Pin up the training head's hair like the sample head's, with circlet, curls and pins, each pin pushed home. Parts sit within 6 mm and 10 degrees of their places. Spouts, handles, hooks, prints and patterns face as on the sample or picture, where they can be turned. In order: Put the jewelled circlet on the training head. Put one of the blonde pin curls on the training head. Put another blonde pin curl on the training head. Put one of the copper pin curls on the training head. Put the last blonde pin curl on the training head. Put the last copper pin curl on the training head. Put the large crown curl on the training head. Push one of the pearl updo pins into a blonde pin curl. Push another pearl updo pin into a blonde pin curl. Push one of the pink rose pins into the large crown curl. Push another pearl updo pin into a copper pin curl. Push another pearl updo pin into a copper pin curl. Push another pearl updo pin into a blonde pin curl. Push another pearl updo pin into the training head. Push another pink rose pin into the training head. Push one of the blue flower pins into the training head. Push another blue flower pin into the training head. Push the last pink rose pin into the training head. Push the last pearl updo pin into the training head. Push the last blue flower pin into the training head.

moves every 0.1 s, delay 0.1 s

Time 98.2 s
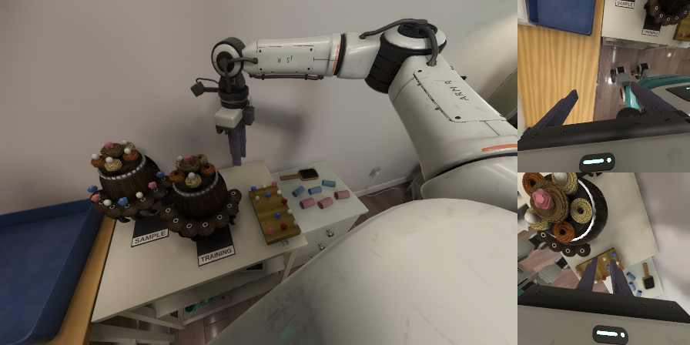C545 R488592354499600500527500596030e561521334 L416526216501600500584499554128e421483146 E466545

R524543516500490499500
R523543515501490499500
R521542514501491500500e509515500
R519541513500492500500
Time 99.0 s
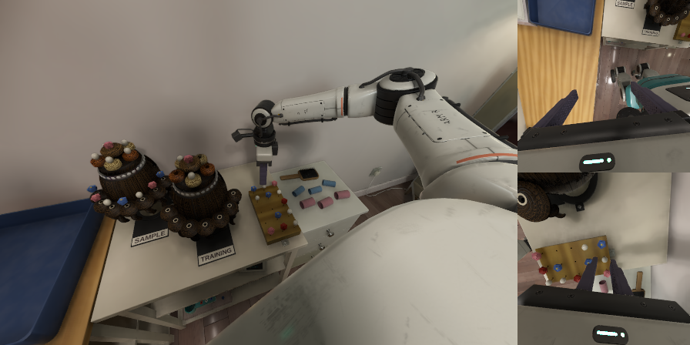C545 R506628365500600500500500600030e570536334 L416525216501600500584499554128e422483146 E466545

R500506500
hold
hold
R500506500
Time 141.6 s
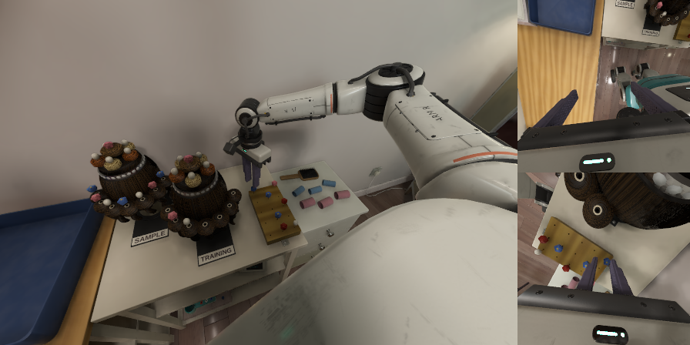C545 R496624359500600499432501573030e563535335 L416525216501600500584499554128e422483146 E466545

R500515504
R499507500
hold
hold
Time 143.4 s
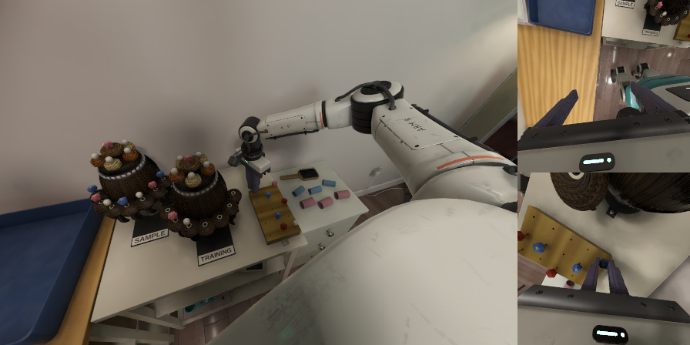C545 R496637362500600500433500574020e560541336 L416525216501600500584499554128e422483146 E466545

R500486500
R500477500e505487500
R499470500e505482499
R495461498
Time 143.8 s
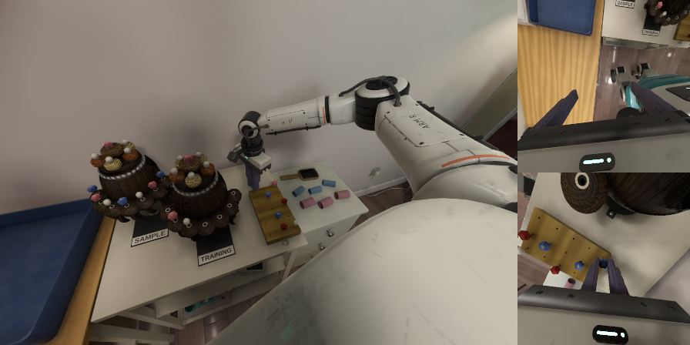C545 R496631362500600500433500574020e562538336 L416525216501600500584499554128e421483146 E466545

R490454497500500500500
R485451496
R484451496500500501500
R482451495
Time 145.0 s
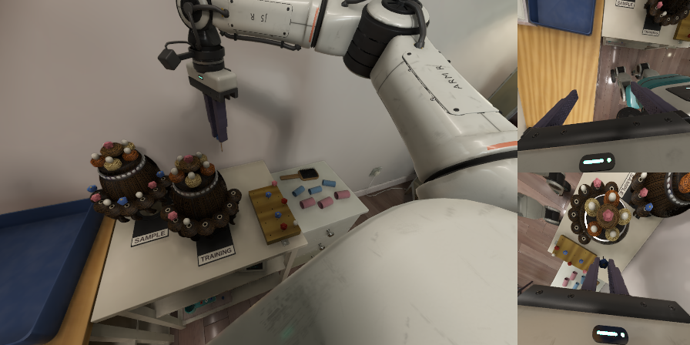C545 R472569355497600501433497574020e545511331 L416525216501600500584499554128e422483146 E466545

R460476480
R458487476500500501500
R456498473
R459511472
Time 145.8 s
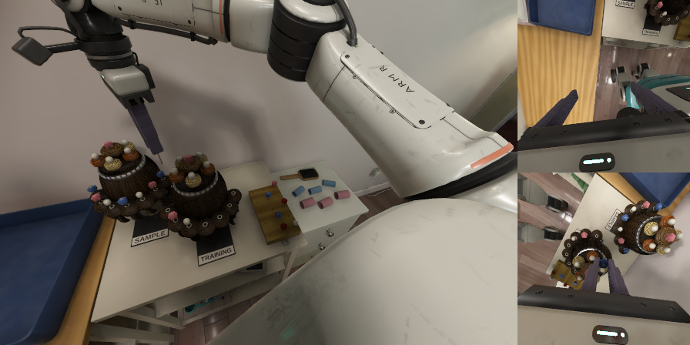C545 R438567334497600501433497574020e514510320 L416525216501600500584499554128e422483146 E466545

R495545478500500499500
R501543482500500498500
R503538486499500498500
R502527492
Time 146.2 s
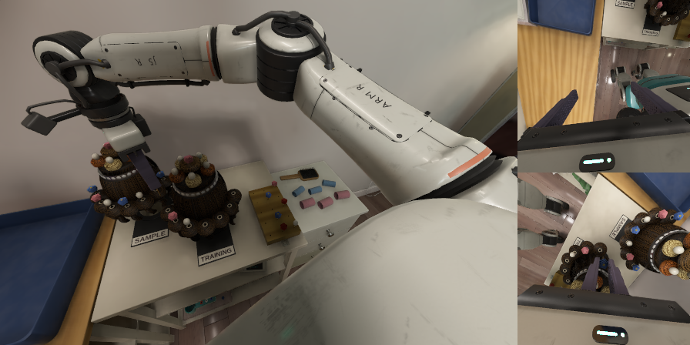C545 R435587324499600501433499574020e510517321 L416525216501600500584499554128e421483146 E466545

R501515498
R501506501
hold
R500500500
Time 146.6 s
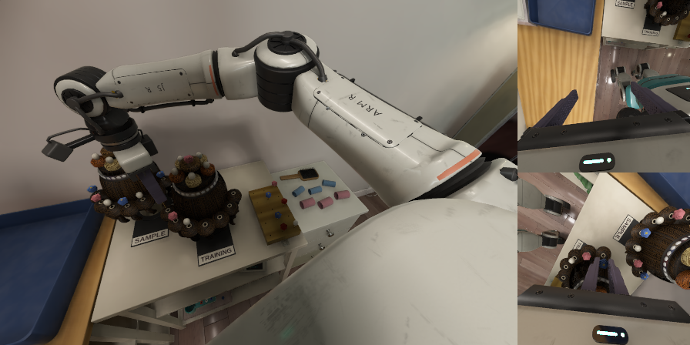C545 R435595322500600500433500574020e510521322 L416525216501600500584499554128e421483146 E466545

hold
R500501500
R500504500
R501507500
R501510500
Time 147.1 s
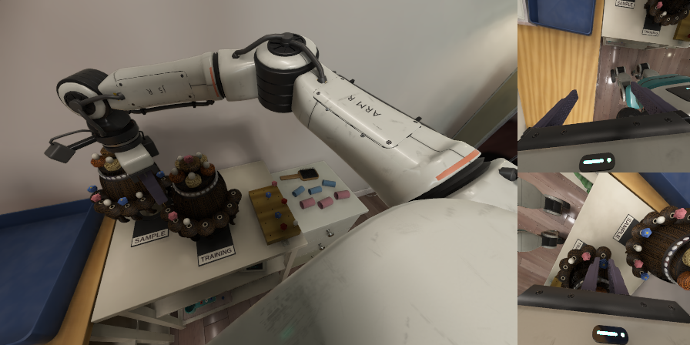C545 R435596322500600500433500574020e510521322 L416525216501600500584499554128e421483146 E466545

R500513500
R499515499
R500518498
R500518498
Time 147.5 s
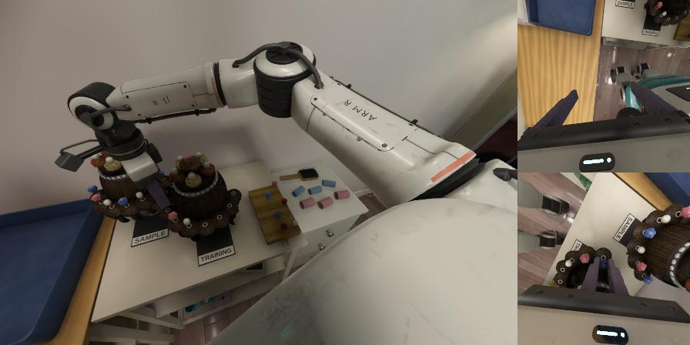C545 R435601322500600500433500574020e510524323 L416525217501600500584499554128e421483146 E466545

R500517499
hold
R501506500
hold
hold
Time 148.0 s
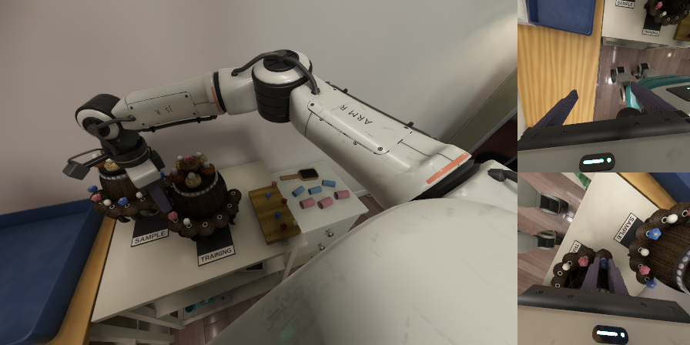C545 R435605322500600500433499574020e510526323 L416525217501600500584499554128e421483146 E466545

R500503500
R500500500500500500510
R500499500
hold
hold
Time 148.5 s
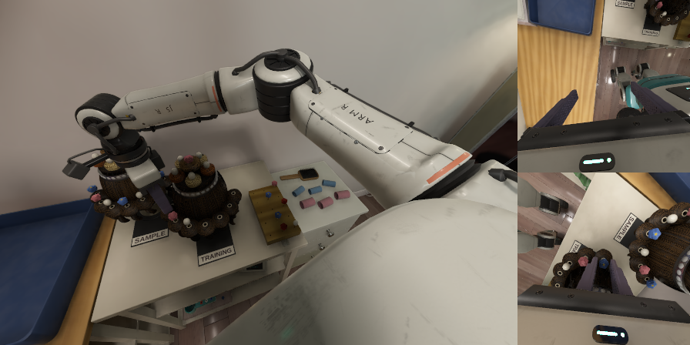C545 R435605321500600500433499574030e510526323 L416525216501600500584499554128e422483146 E466545

R500498500
R500490500
R501480499
R504471494500502500500
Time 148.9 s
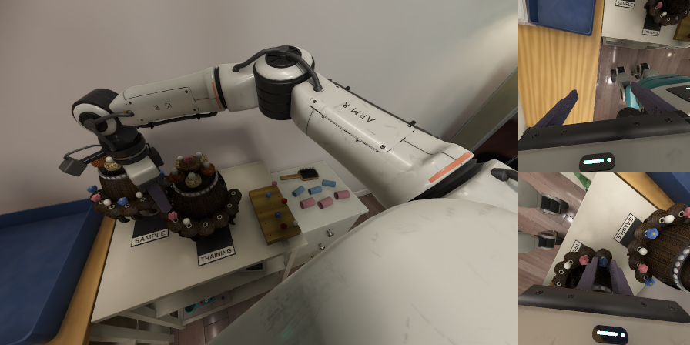C545 R435602321500600500433500574030e510525323 L416525216501600500584499554128e422483146 E466545

R508465490500504500500
R514462488499506500500
R519462489499508500500e519475503
R526464494500509500500e525474504
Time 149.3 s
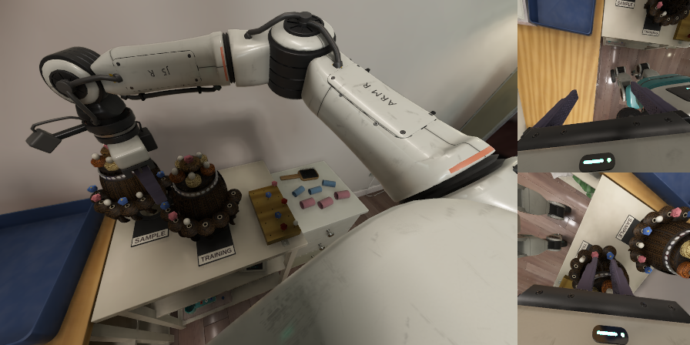C545 R440586317499600500439499579030e515517323 L416525216501600500584499554128e422483146 E466545

R532469499500510500500
R538476506500511500500
R542484512500512500500
R544494517499512499500
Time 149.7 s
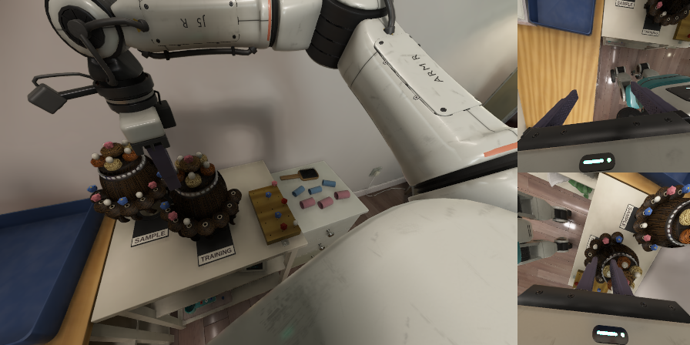C545 R455573318498600501452498588030e529507326 L416525216501600500584499554128e422483146 E466545

R545503520499512499500
R543513522500513499500e543505508
R541521524500513499500e540508506
R537528524499512499500
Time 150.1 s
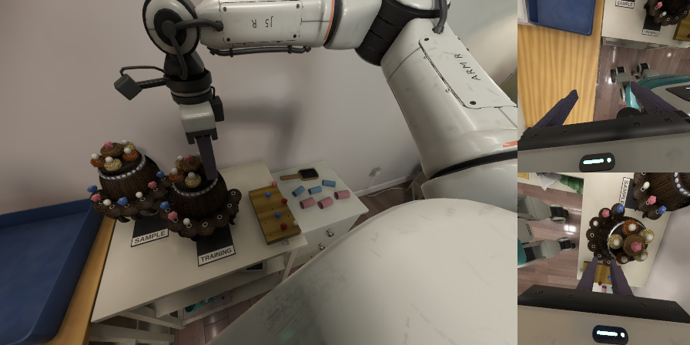C545 R475576327498600501471498596030e549507330 L416525216501600500584499554128e421483146 E466545

R534532523499512499500
R531535523500511499500
R529537523500510499500
R527538522500510500500
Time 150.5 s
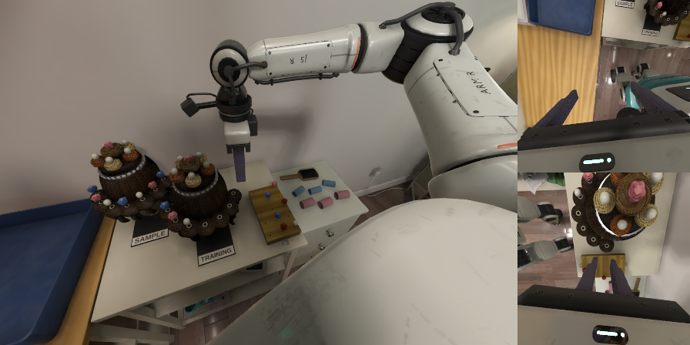C545 R490591337499600500488500599030e564515332 L416525216501600500584499554128e421483146 E466545

R525539522500510500500
R523541521500509499500e515516500
R522542521500507499500e512515500
R521542520500506500500e510516500
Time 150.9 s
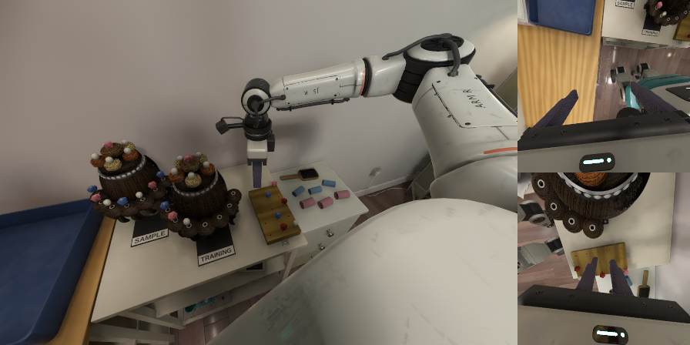C545 R501609346500600500502500600030e573523332 L416525216501600500584499554128e421483146 E466545

R520541519501506500500
R516537516501504500500
R512531512500503500500
R507522506
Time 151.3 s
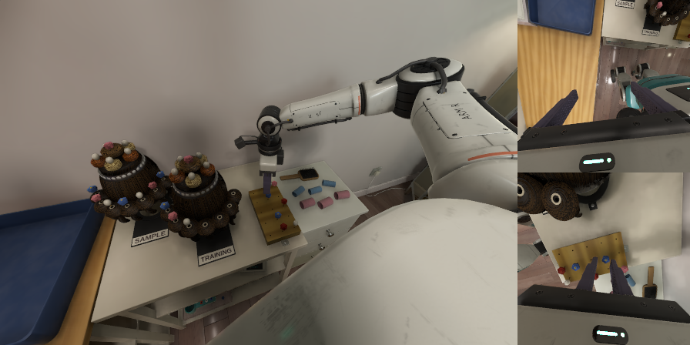C545 R509627354500600500510500600030e576531332 L416525216501600500584499554128e421483146 E466545

R502514502
R499507500
hold
hold
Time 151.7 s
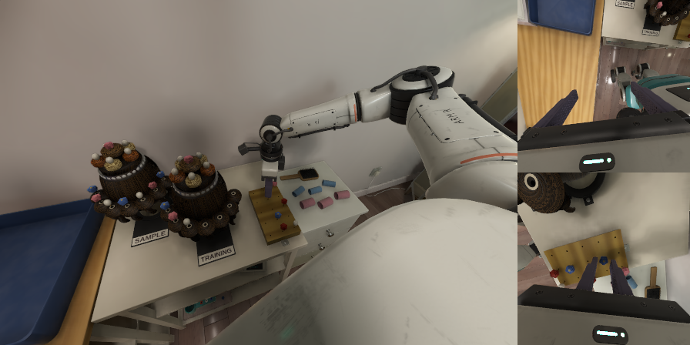C545 R510632355500600500511500599030e575534333 L416525216501600500584499554128e421483146 E466545

hold
R500506500
R500512500
R500512500
R501509500
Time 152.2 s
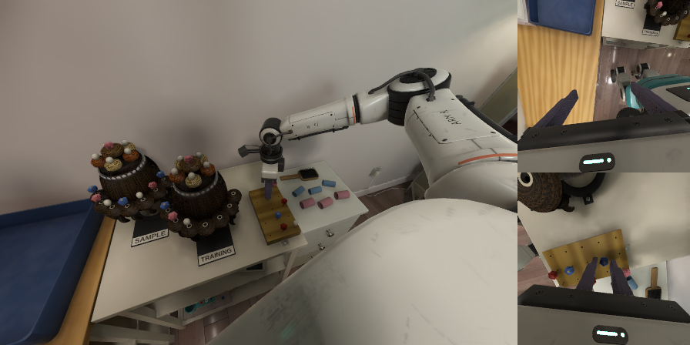C545 R510635355500600500511500599030e575535333 L416525216501600500584499554128e421483146 E466545

R500505500
hold
hold
R500500500500500500470
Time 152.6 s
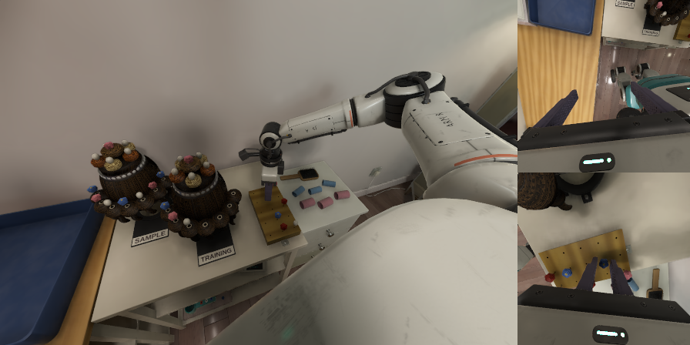C545 R510637355500600500511500599030e574536333 L416525216501600500584499554128e421483146 E466545

hold
hold
hold
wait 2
R500499499
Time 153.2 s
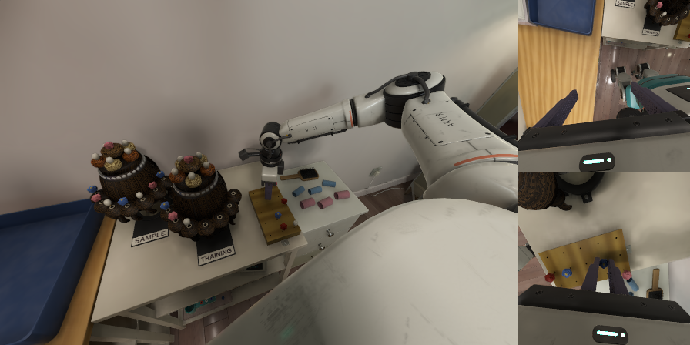C545 R510637355500600500511500599020e574536333 L416525216501600500584499554128e421483146 E466545

R500493499
R500486500
R500477501
R499470500e507485497
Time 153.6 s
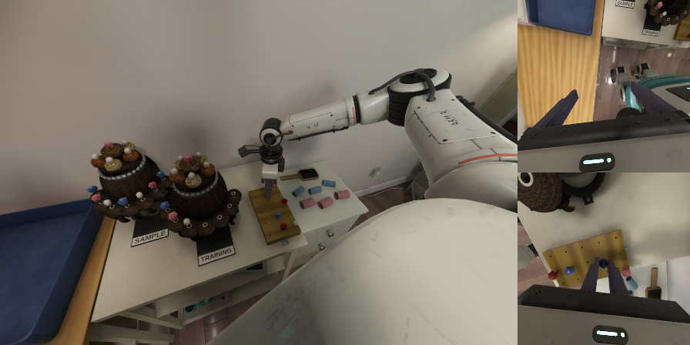C545 R510633354500600500511500599020e575535333 L416525216501600500584499554128e421483146 E466545

R492462495e502482498
R485457490e497481499
R479456486
R476457484
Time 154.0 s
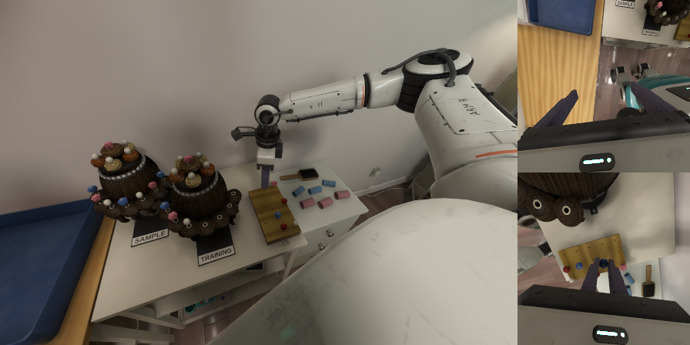C545 R506615352500600500511500599020e576528332 L416525216501600500584499554128e421483146 E466545

R473459483
R471462482
R469467480
R468474480
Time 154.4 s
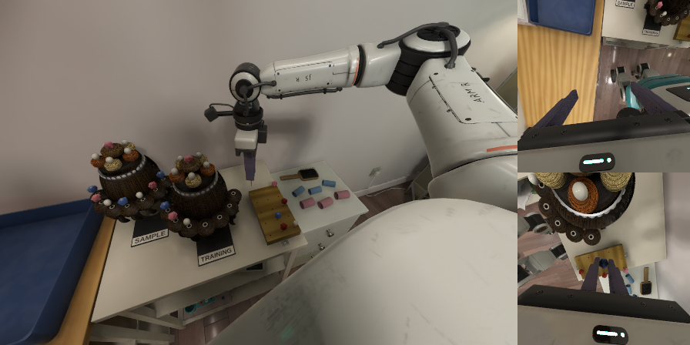C545 R493597344500600500511500599020e568520333 L416525216501600500584499554128e421483146 E466545

R470486482e473489500
R476497485e477494500
R486506491e487499500
R496510497
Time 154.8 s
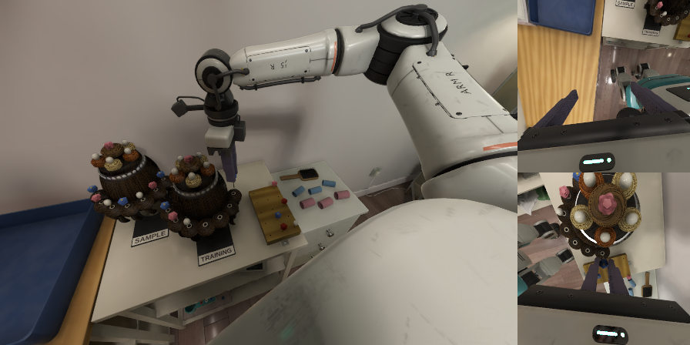C545 R481592337501600500511500599020e556515333 L416526216501600500584499554128e422483146 E466545

R500507500
hold
hold
hold
R501504500
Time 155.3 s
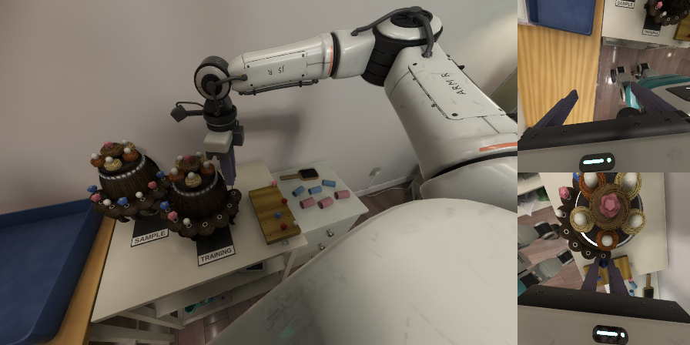C545 R481595336500600500511500599020e555516333 L416525216501600500584499554128e422483146 E466545

R502508500
R501511500
R500513500
R500515499
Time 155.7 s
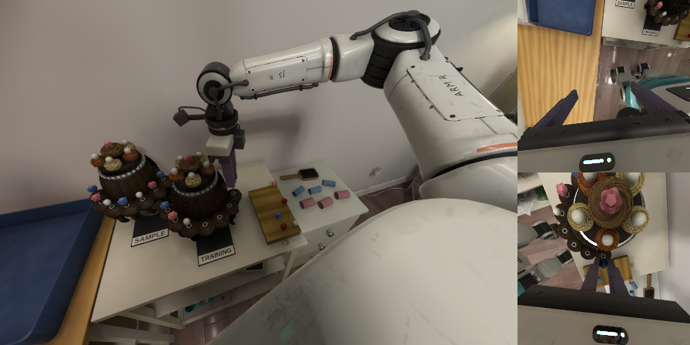C545 R481598336500600500511500599020e555517334 L416525216501600500584499554128e421483146 E466545

R500517499
R500517499
R501515499
R501509499
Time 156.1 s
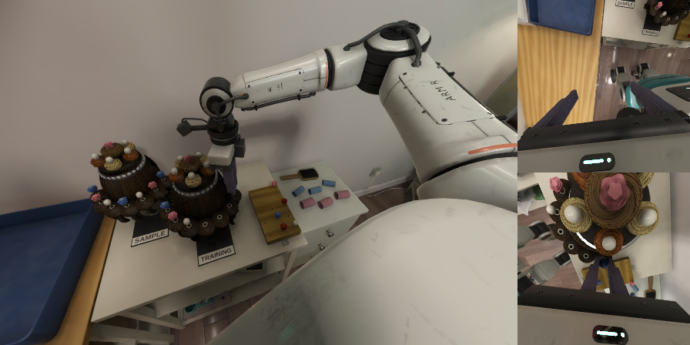C545 R481604336500600500511500599020e555520334 L416525216501600500584499554128e421483146 E466545

R501506499
hold
hold
R501503499
R501500500499500500510
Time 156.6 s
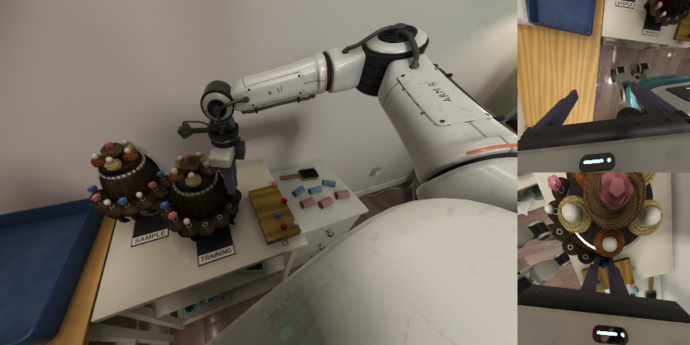C545 R481605336500600501511499599020e555520335 L416525217501600500584499554128e421483146 E466545

R501499499
hold
R500499500
R499498501
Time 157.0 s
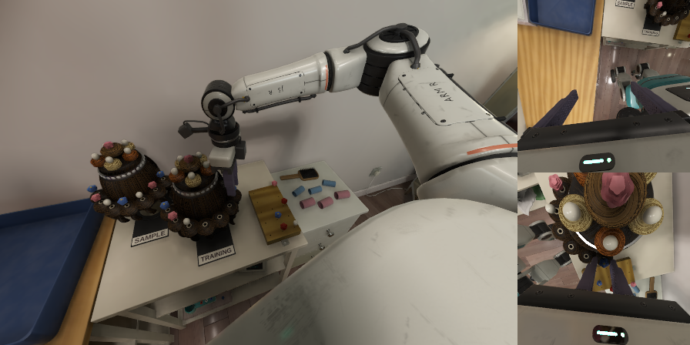C545 R481604336500600500511500599030e555520334 L416525216501600500584499554128e421483146 E466545

R500490500
R502481501500501500500
R510483508500503500500
R519490517500505500500
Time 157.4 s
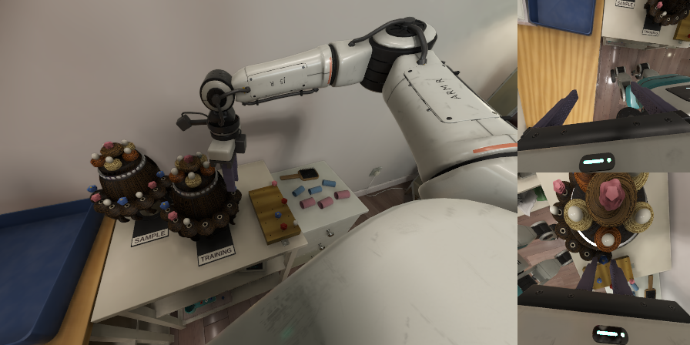C545 R482599337500600500512500599030e556519334 L416525216501600500584499554128e422483146 E466545

R527501524500507500500
R531511528500509500500e526505498
R533520530500511499500
R532525530500511499500
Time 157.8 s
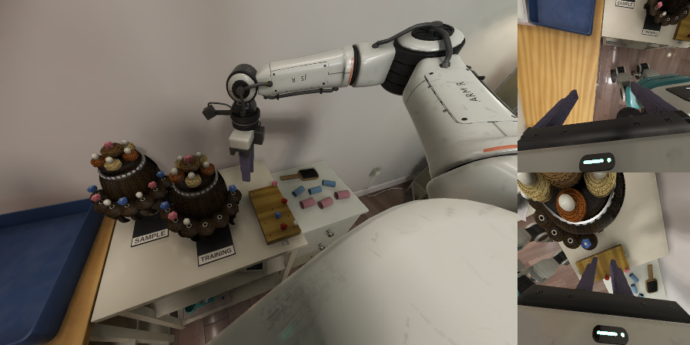C545 R495601348500600500524500597030e566520333 L416525216501600500584499554128e421483146 E466545

R531530529500511500500
R528533529501511500500
R527535528501511500500
R525536526500510500500
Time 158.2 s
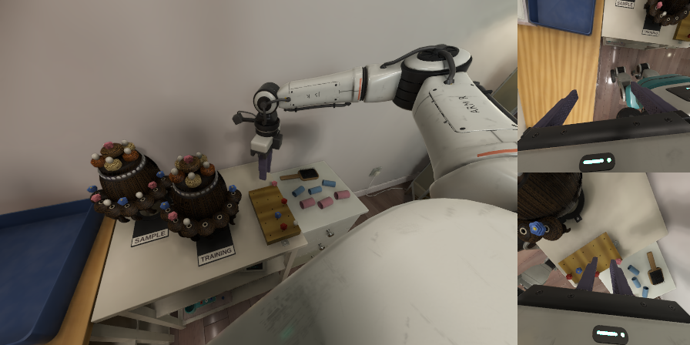C545 R508615360500600500540500591030e574527332 L416525216501600500584499554128e421483146 E466545

R522534522501508500500
R517530517501506500500e500510501
R510522510e496506502
R502514504
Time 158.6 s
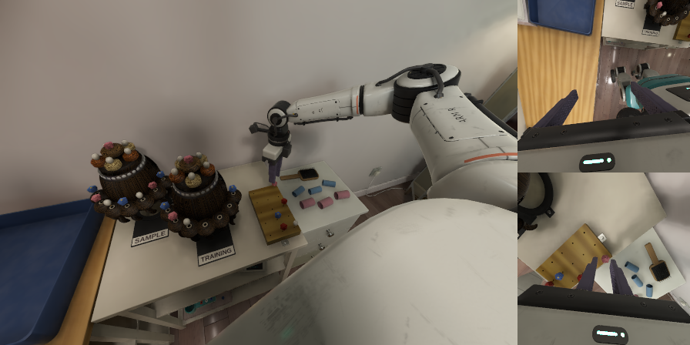C545 R517629369500600499551500586030e577533332 L416525216501600500584499554128e421483146 E466545

R499507500
hold
hold
hold
R500506500
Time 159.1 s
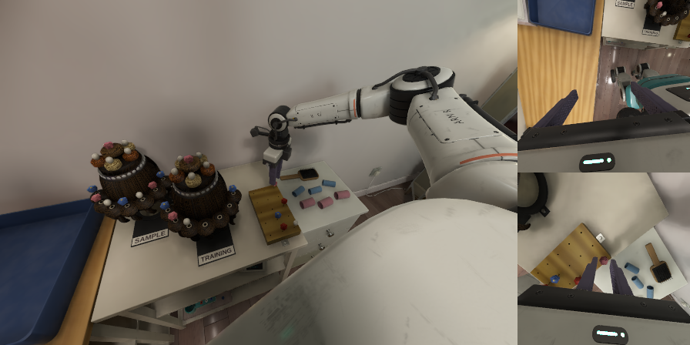C545 R518632369500600500550500586030e576534333 L416525216501600500584499554128e421483146 E466545

R501513499
R500513499
R500509500
R500505501
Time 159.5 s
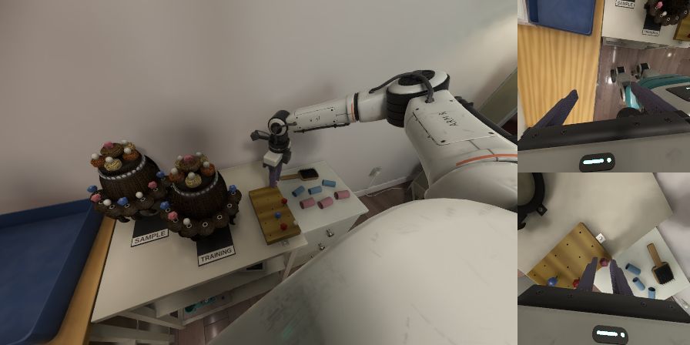C545 R518636369500600500550500586030e575536333 L416525216501600500584499554128e421483146 E466545

hold
hold
R500500500500501500470
hold
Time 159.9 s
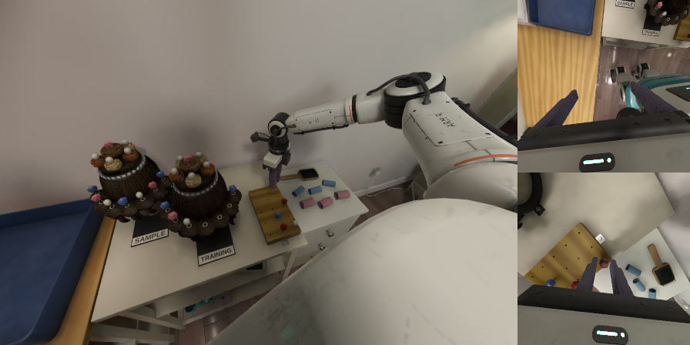C545 R518637369500600500550500586030e575537333 L416525216501600500584499554128e421483146 E466545

hold
hold
hold
hold
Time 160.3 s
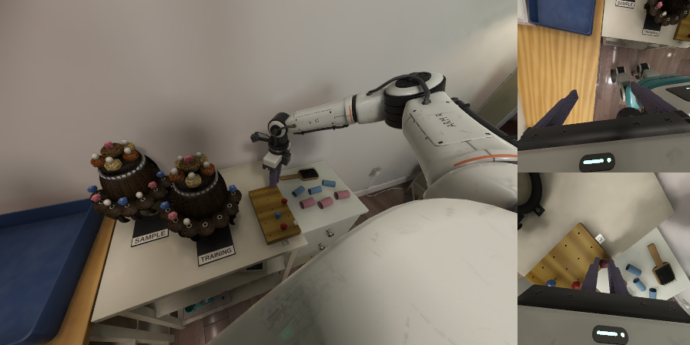C545 R518637369500600500551500586020e575537333 L416525216501600500584499554128e421483146 E466545

R500499500
R500493500
R500485500
R500477500
R499471498
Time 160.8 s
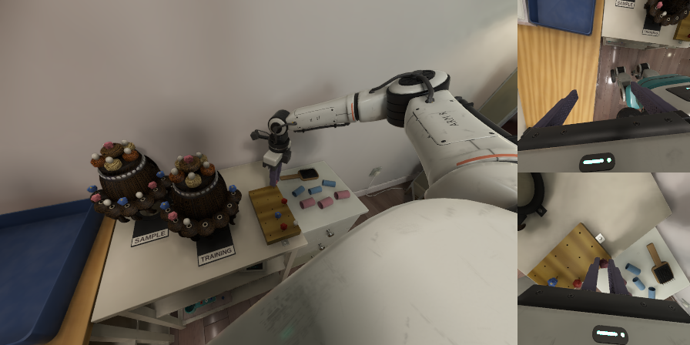C545 R518634369500600500551500586020e576535333 L416525216501600500584499554128e421483146 E466545

R495468491
R490468483
R484468475
R481468470e496483499
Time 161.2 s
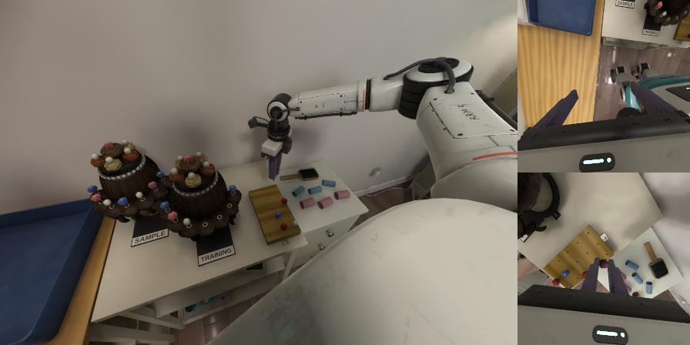C545 R515620365500600501551500586020e579530331 L416525216501600500584499554128e421483146 E466545

R478469467499499499500
R476470465
R474472464
R473475463
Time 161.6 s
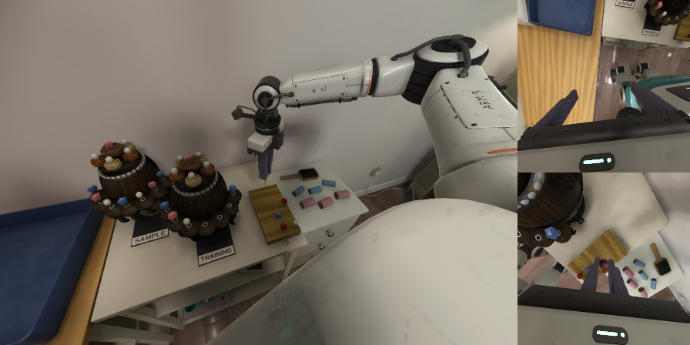C545 R505606351500600500551499586020e576523331 L416525216501600500584499554128e422483146 E466545

R471477464
R469479465e473483501
R469483468
R470487472
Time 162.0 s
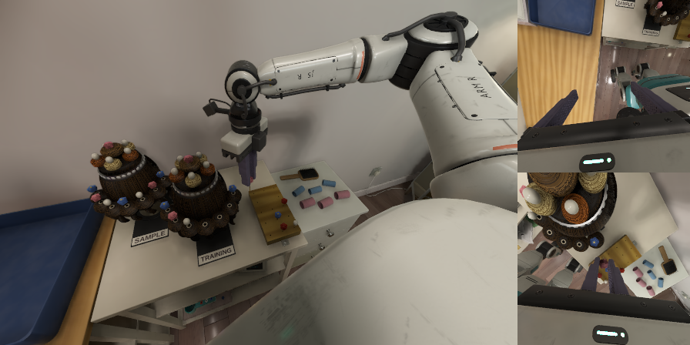C545 R492595335501600500551499586020e566516332 L416525216501600500584499554128e422483146 E466545

R474493478
R478499485
R487506492
R496510498
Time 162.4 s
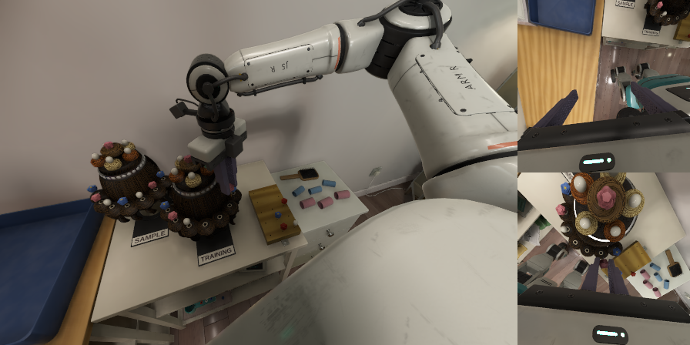C545 R480592326501600500551500586020e554513332 L416525216501600500584499554128e422483146 E466545

R500507500
hold
hold
hold
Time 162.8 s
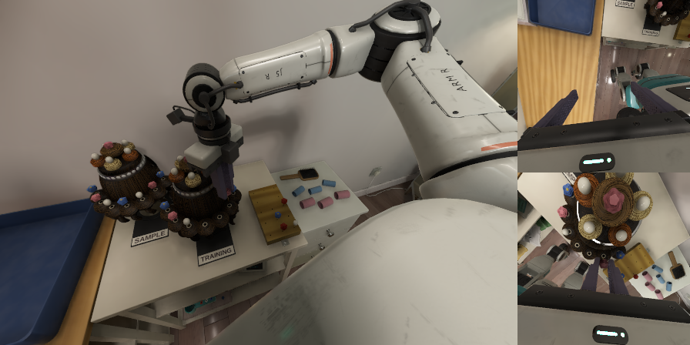C545 R479595325500600500551500586020e553514333 L416525216501600500584499554128e422483146 E466545

R501504501
R501508501
R501511500
R500513500
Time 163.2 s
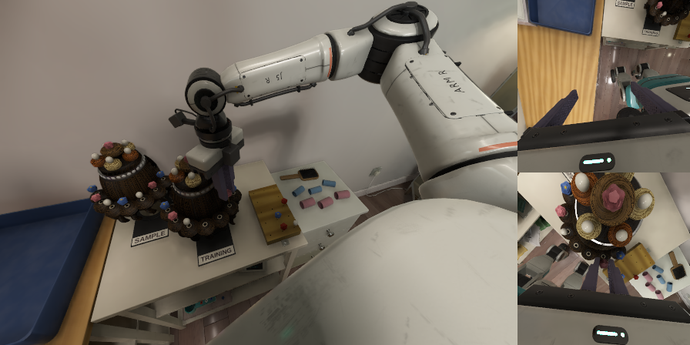C545 R479597325500600500551500586020e553515333 L416525216501600500584499554128e422483146 E466545

R500516499
R501518499
R501517499
R501515499
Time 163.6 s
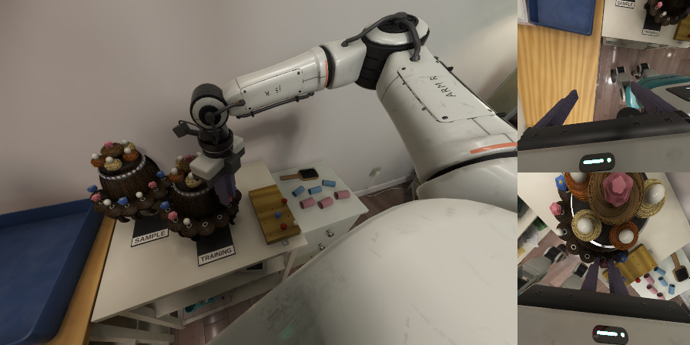C545 R479603325500600500550500586020e552517334 L416525217501600500584499554128e421483146 E466545

R501510500
R501506500
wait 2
R501503500
R501500500500500500510
